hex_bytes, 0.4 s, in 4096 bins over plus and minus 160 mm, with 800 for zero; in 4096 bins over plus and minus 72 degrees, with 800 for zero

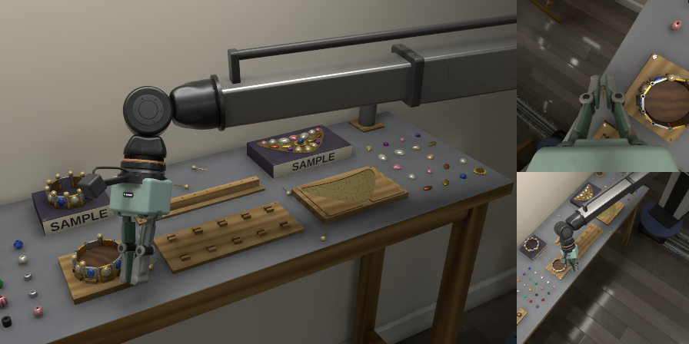R -175 534 643, -8 85 -53, -86 21 46, 8. Base. Camera 1447, 0 50 87, 100 0 0

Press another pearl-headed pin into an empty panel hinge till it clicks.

8B892574D784B25764FEF800800800
